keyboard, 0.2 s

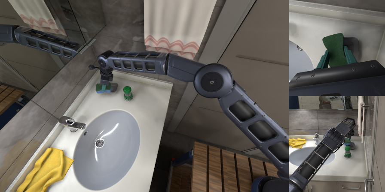R -269 626 516, -34 94 -4, -10 0 100, 45. Camera 1553, 0 82 57, 100 0 0

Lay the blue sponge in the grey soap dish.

> d7 w15 e5 x1
